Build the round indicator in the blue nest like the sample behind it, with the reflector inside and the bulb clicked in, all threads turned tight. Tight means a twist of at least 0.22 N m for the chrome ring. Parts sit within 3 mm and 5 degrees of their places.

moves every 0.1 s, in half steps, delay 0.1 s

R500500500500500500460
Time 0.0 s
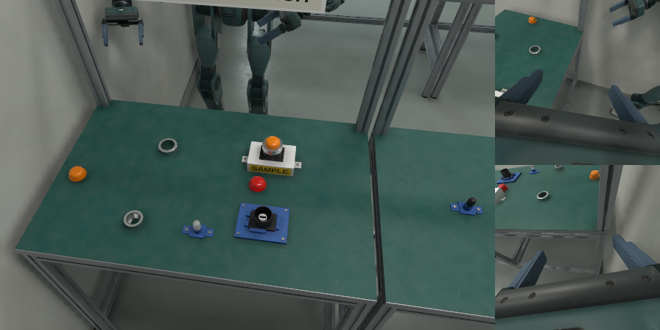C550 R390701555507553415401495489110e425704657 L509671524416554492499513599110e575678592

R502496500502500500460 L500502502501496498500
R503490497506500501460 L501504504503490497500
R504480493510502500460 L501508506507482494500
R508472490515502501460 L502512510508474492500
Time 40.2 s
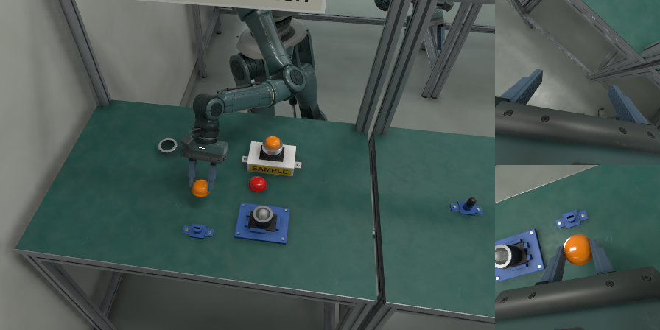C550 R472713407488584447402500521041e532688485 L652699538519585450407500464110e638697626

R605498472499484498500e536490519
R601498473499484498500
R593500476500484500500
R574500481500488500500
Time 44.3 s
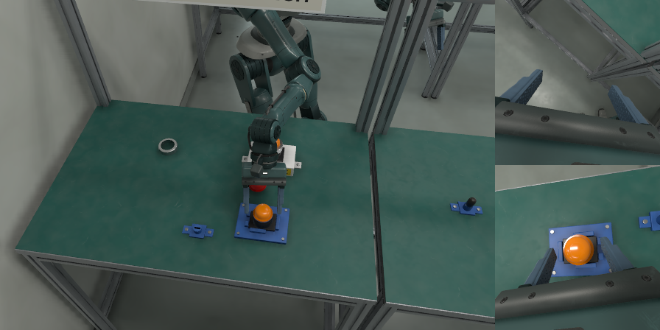C550 R511720392499584446400500502078e542684490 L652699538519585450407500464110e638697626

hold
R500496500
R500482500
R495464504
R477460525500504500500
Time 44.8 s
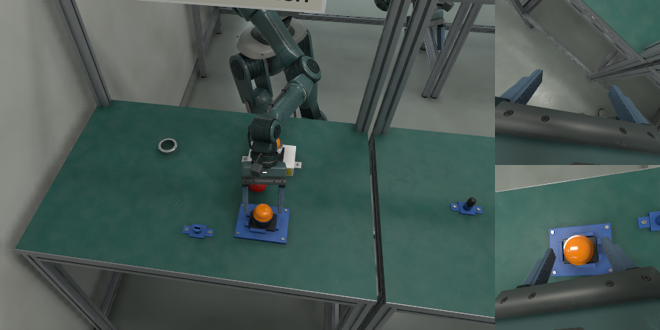C550 R511717392499584446400500502078e543683489 L652699538519585450407500464110e638697626

R455466547500508500500
R439486561502510499500e502518518
R429504571502510499500
R428514572502512499500
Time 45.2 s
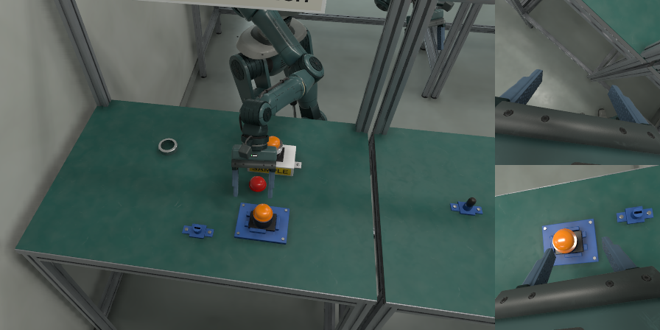C550 R500712403496584446400500508078e544686493 L652699538519585450407500464110e638697626

R428516574502512499500
R428516574502512499500
R428514572502512499500
R426514572503512501500e481528511
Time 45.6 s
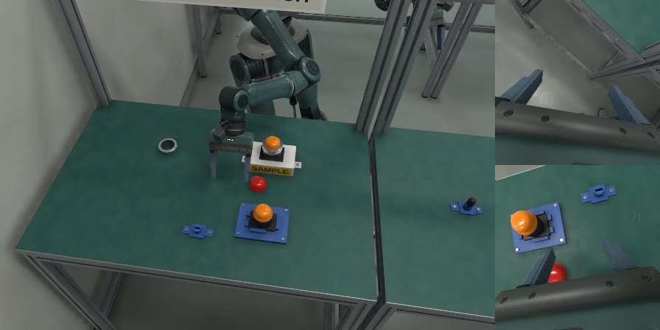C550 R486715417492585447401501516078e543689496 L652699538519585450407500464110e638697626

R426514574503512501500e475530509
R428516574502512499500e474526505
R428516574502512499500e472524504
R426514574502512499500e466524501
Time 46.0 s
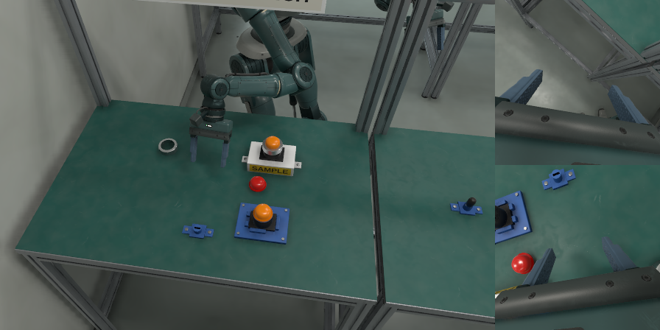C550 R468718435487585449403501526078e537697498 L652699538519585450407500464110e638697626

R428514574502512499500e464524500
R428514574502510499500e460524499
R428514574503510501500e455524499
R431514570503512501500e453522499
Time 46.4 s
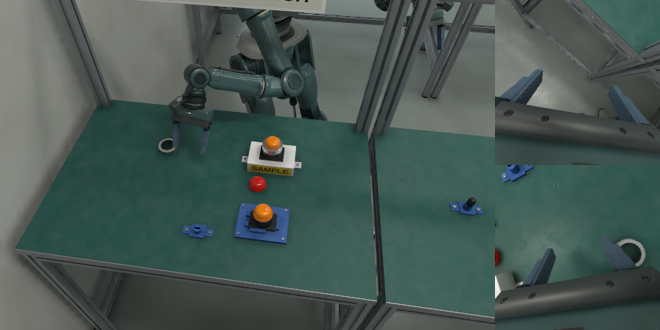C550 R455721450484586451405501533078e530701498 L652699538519585450407500464110e638697626

R436514565502512499500e453520499
R450510551502508499500
R468506535502506499500
R483502519
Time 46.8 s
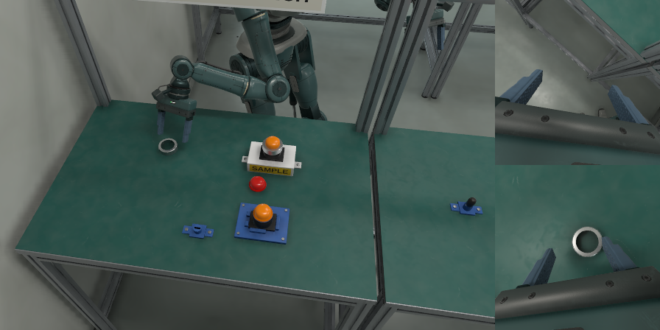C550 R441723464480586453408500540078e521705498 L651699538519585450407500464110e638697626

hold
hold
R499500498
R499504498
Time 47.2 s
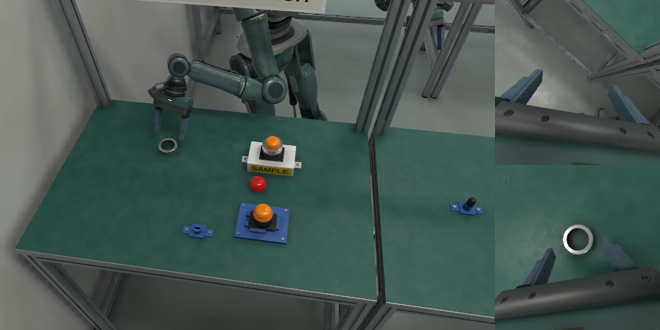C550 R439724466480587454409500541078e519705497 L652699538519585450407500464110e638697626

R496512495
R494524489
R492532484
R492536482
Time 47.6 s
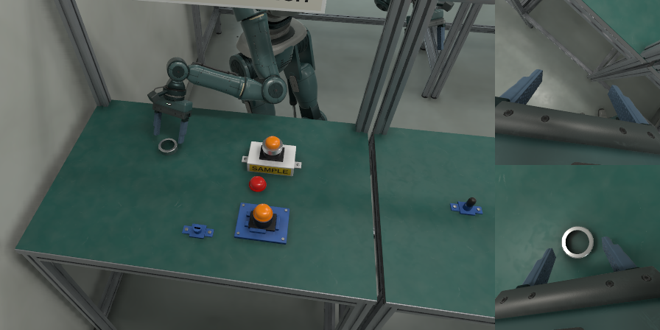C550 R438728464480587454409500541078e519706498 L652699538519585450407500464110e638697626

R493530486
R497520491
R499510496
hold
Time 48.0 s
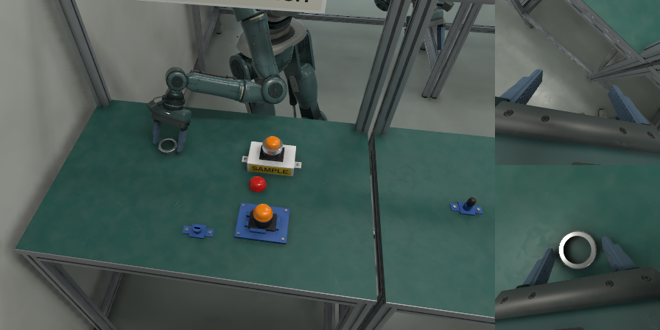C550 R437733461480587454409500541078e519706498 L652699538519585450407500464110e638697626

R500500500
hold
R500500500500500500476
hold
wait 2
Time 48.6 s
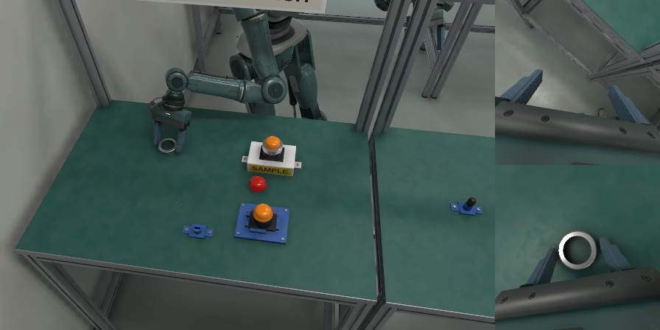C550 R437733461480587454409500541062e519706498 L652699538519585450407500464110e638697626

hold
hold
R500498500500500500495
hold
hold
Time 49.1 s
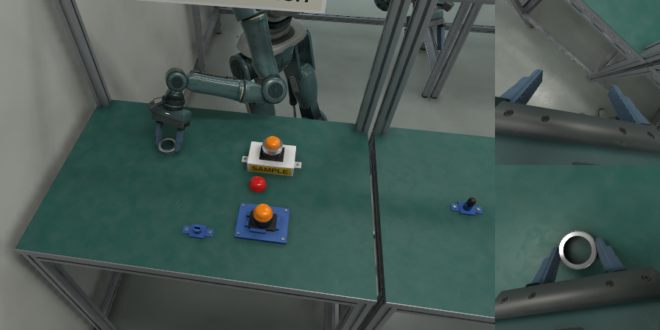C550 R437733461480587454409500541059e519706498 L652699538519585450407500464110e638697626

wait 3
R500496500
R500482500
R501462497e491498493
R509440490500498500500
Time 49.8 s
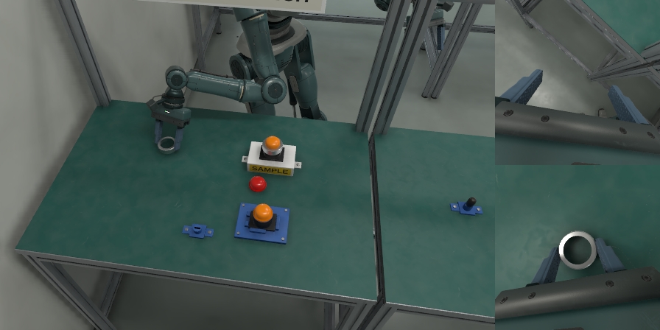C550 R437730461480587454409500541059e519705497 L652699538519585450407500464110e638697626

R521426480500494500500
R542436462500488500500
R559452445500484500500e521484488
R571474437500480500500e534488501
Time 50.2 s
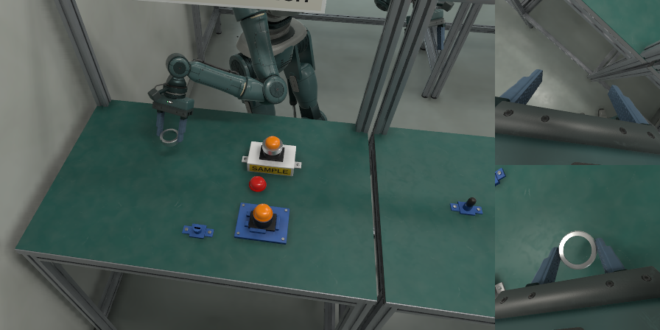C550 R443716455482587453406500535059e519702493 L651699538519585450407500464110e638697626

R576490433500478500500e540488505
R578498431499480498500e540486505
R578498431499480498500e535486505
R576498431498480501500e531486504
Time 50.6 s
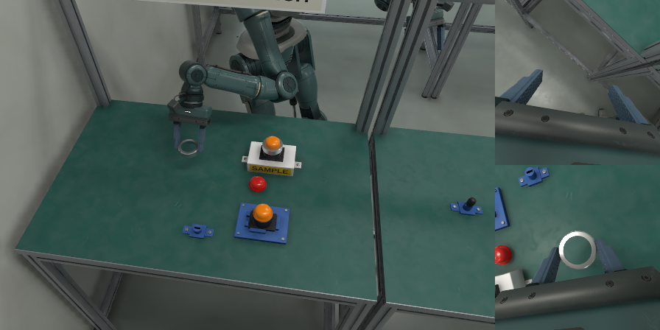C550 R460714441490587451402500521059e526700494 L652699538519585450407500464110e638698626

R576498431498478501500e528484503
R576498431500478500500e525482498
R576498433500480500500e520484495
R578498433500480500500e517484494
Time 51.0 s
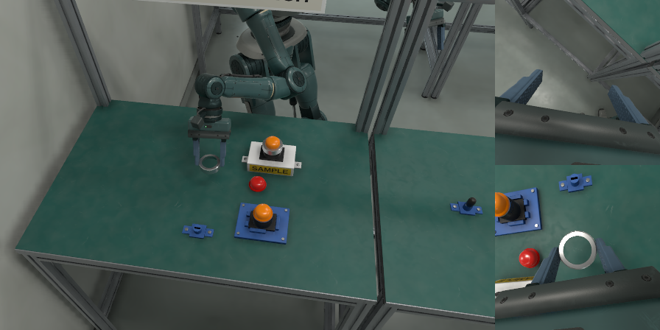C550 R478713423498587450400500503059e534695494 L651699538519585450407500464110e638698626

R576496433499480498500e514482491
R576498433499480498500
R574498434498480501500
R571498437498480501500
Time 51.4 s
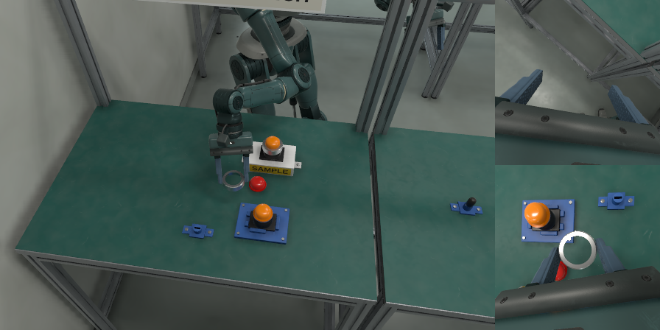C550 R493713410505587451401500490059e536692492 L651699538519585450407500464110e638697626

R564498442500482500500
R550498455499486498500
R534498469499490498500
R518498485
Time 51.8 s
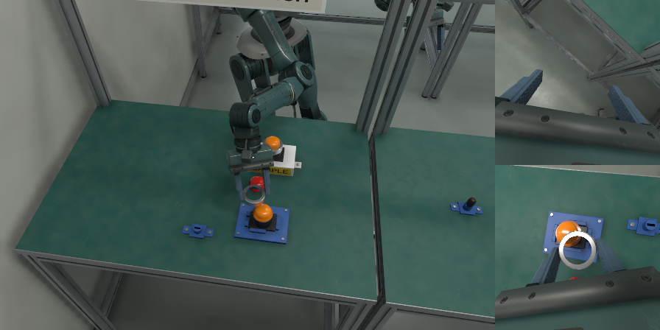C550 R506713399512587452403500477059e537687488 L652699538519585450407500464110e638697626

hold
R500500500
hold
R499500498498500501500
R509500489489500498500
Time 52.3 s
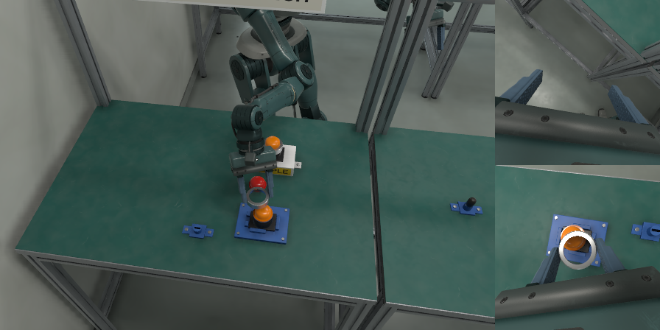C550 R507712398512587451403500476059e536686487 L652699538519585450407500464110e638697626

R516502478479500495500
R516510478475500494500
R511518483475500494500
R507524491482500496500
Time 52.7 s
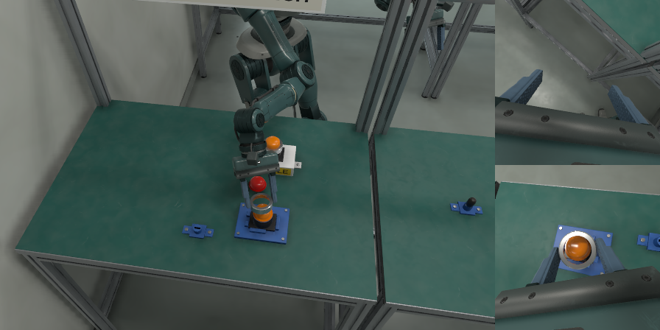C550 R510714394515578439403500476059e538688490 L652699538519585450407500464110e638697626

R501526497493500498500
R502520499
R499512498
R501506497
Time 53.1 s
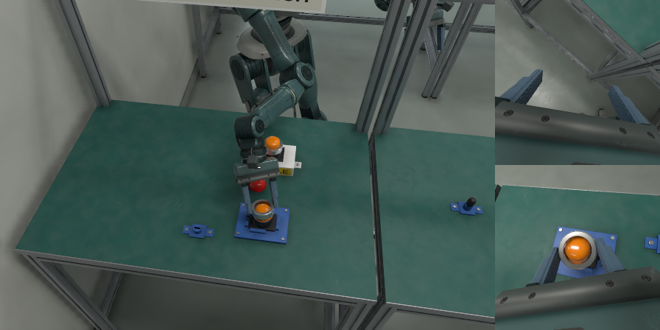C550 R511719393516574435403500476059e538692493 L652699538519585450407500464110e638697626

R501502496503500501500
R501504497511500502500
R499506498521500505500
R499508498526500508500
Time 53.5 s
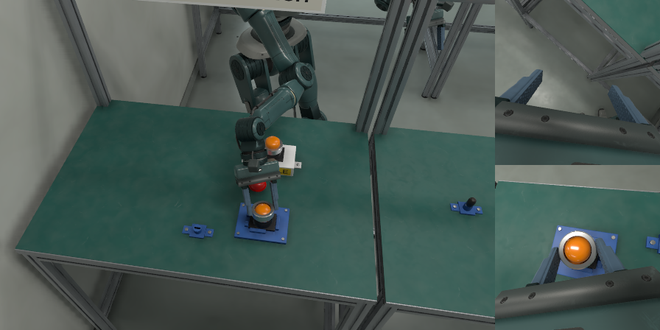C550 R511720392515579441403500476059e537690490 L652699538519585450407500464110e638697626

R499508498525500506500
R498506501516500503504
hold
hold
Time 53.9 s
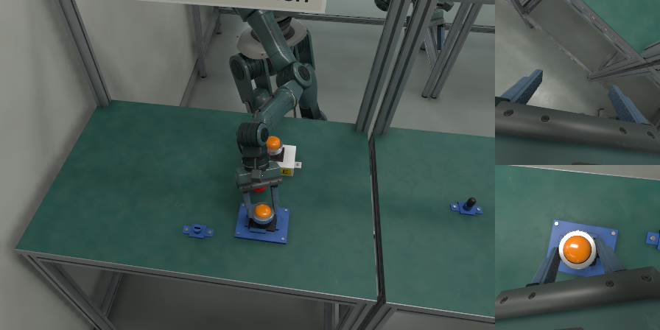C550 R511721392513586451403501476059e535687486 L652699538519585450407500464110e638697626

hold
hold
R500502500501500502513
hold
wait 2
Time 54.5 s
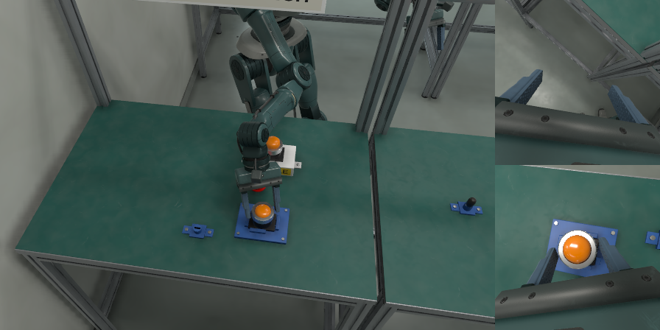C550 R511721392512587451403500476072e535687486 L651699538519585450407500464110e638697626

R500500500507500502500
R500502500518500504500
R500502500530500507500
R499502503535500509500
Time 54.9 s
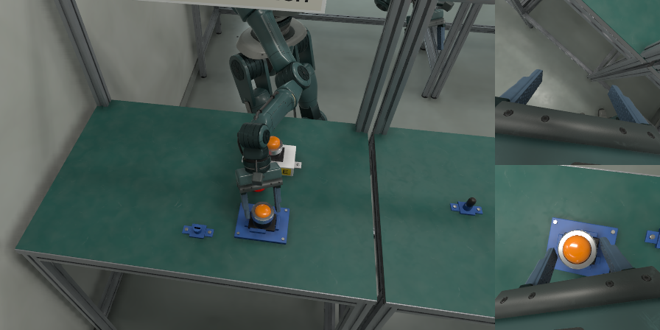C550 R511722392510591460403500476072e532683482 L652699538519585450407500464110e638697626

R499504503535500509500
R499502503535500509500
R499502503535500509500
R498500501532500508500
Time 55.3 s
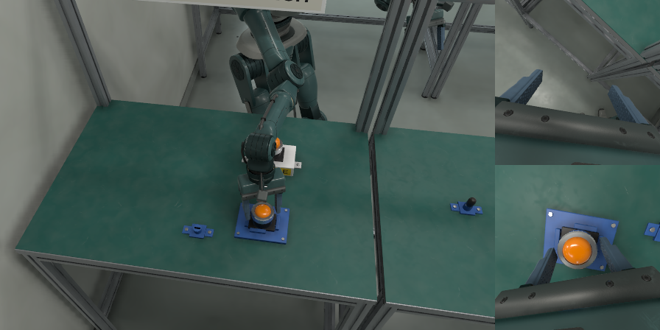C550 R511722392503599486403500476072e524673472 L652699538519585450407500464110e638697626

R499500503523484507500
R499500503511454502500
R501502502503426501500
R502500499500404500500
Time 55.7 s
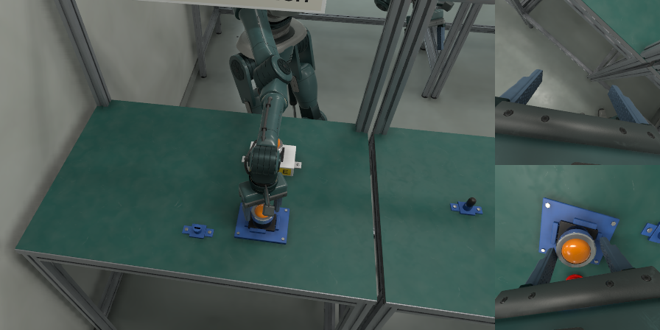C550 R510722393500600500408500461072e517668468 L651699538519585450407500464110e638697626

R502502499502392499500
R500502500502390499500
R500502500500390500500
R500500500500388500500
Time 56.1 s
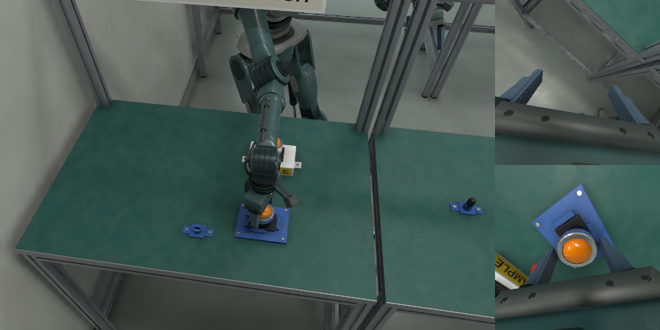C550 R511722393500600500471500404072e516669468 L651699538519585450407500464110e638697626

R500498500502390499500
R500500500502390499500
R498502501502390499500
R500500500502390499500
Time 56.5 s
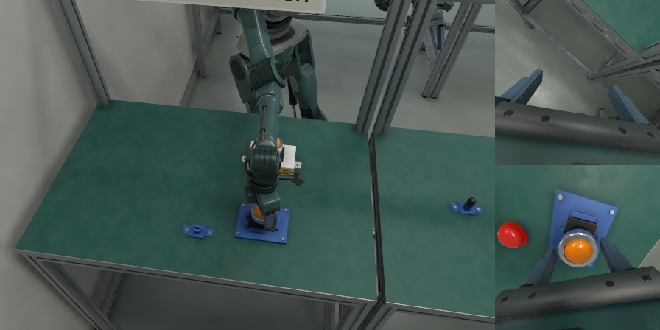C550 R511722393500600500543500410072e514670468 L652699538519585450407500464110e638697626

R500500500502390499500
R500500500500390500500
R500500500500390500500
R500500500502388499500
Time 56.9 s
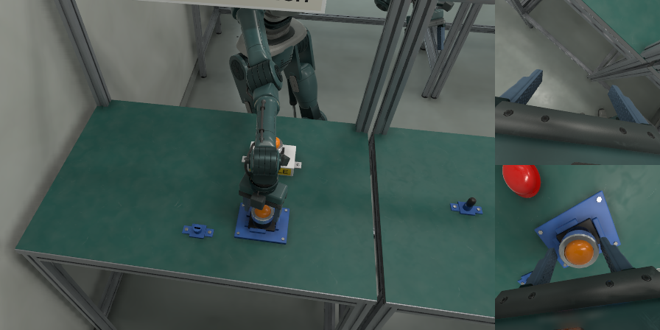C550 R511722393500600500598500480072e512672468 L652699538519585450407500464110e638697626

R498500501502390499500
R501500502502390499500
R500500500502390499500
R500500500500390500500
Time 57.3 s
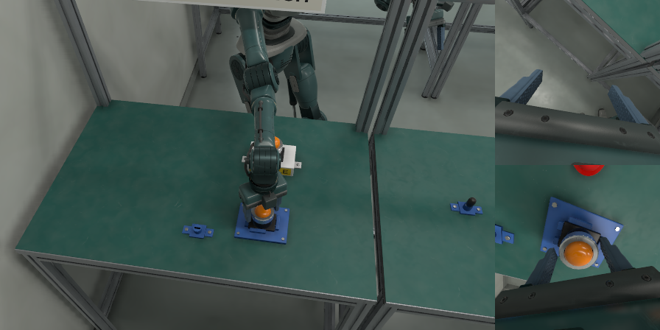C550 R511722393500600500586500551072e510672468 L651699538519585450407500464110e638697626

R500502500500390500500
R500502500502390499500
R498500501502390499500e496500499
R500498500500390500500
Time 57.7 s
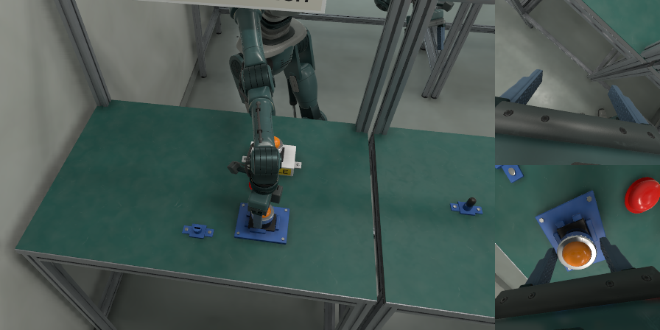C550 R510722393500600500510500600072e508673468 L652699538519585450407500464110e638697626

R502500499500398500500
R498500501502412499500
R498502501502438499500
R500500500500472500500
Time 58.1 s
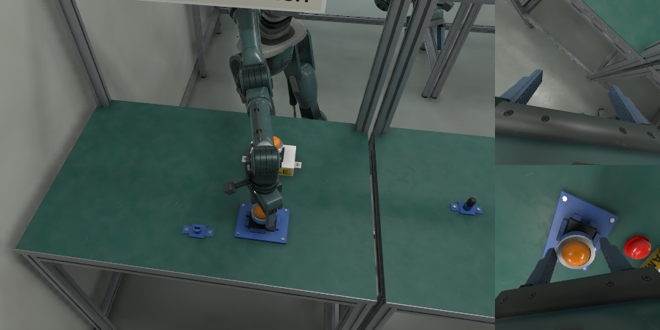C550 R510722393500600500443500582072e506673468 L652699538519585450407500464110e638697626

hold
hold
hold
R502500499500500500482
R504500499500506500500
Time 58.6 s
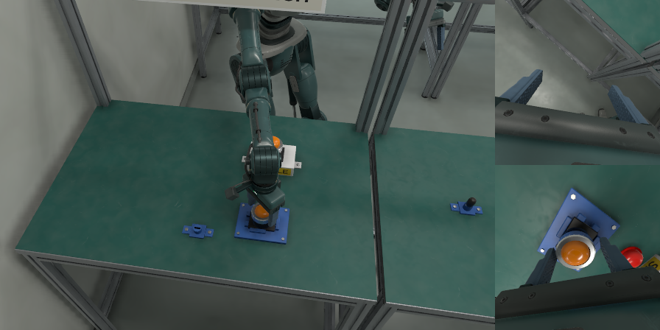C550 R511722393500600500437500578072e506673468 L652699538519585450407500464110e638697626

R504500499500532500500
R501500497500564500500
R500500500500590500500
R500500500498604501500
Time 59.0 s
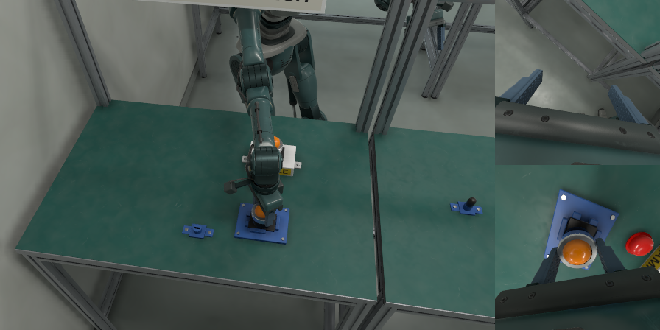C550 R511722392500600500466500594059e507672467 L652699538519585450407500464110e638697626

R500500500498608501500
R498500501498610501500
R498500501500612500500
R498502501500610500500
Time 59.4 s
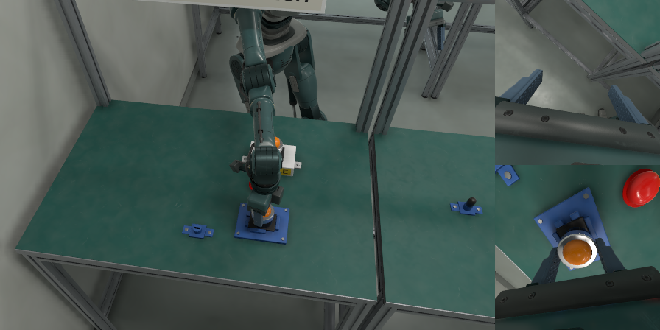C550 R511722393500600500555500584059e509672467 L652699538519585450407500464110e638697626

R500500500498610501500
R500500500499612503500
R500502500500610500500
R499502498500612500500e513490500
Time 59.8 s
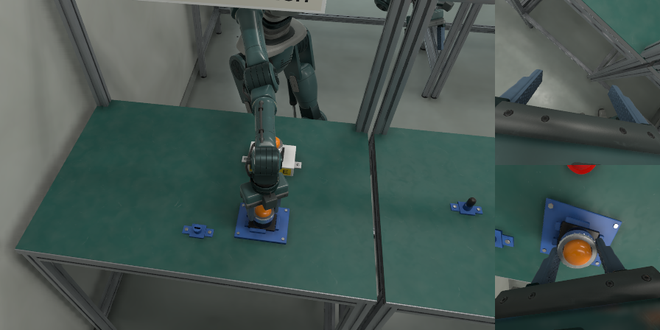C550 R511722392500600500599500516059e511671467 L652699538519585450407500464110e638697626

R500502500500612500500
R500502500499610503500
R500502500499610503500
R500502500501610502500
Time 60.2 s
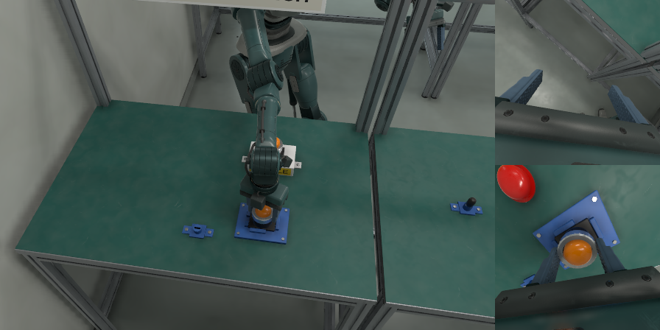C550 R511722392501600500584500446059e513671467 L652699538519585450407500464110e638698626

R500502500500612500500
R498500501498612501500
R500500500498610501500
R500500500500610500500
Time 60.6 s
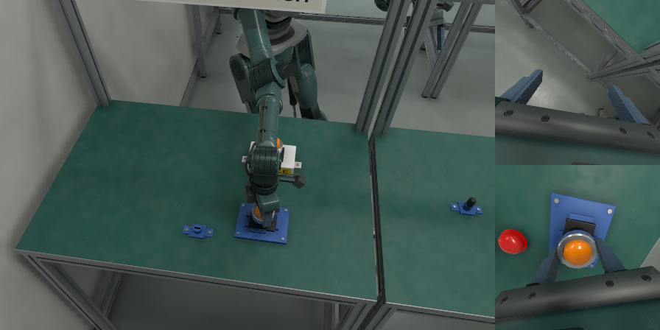C550 R511723392500600499516499401059e514670468 L652699538519585450407500464110e638698626

R500500500500610500500
R500500500500610500500
R500500500500598500500
R500500500500580500500
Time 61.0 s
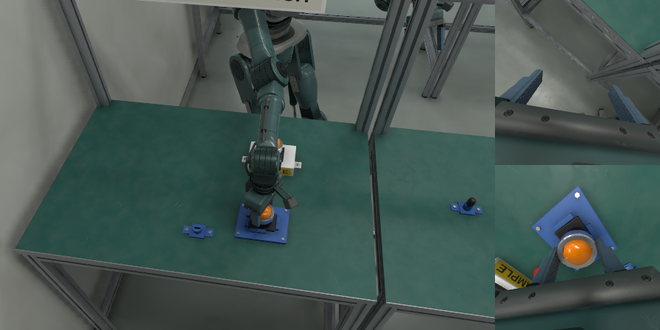C550 R511723392500600500433500426059e516669468 L652699538519585450407500464110e638698626

R500500500500546500500
R500500500500516500500
hold
hold
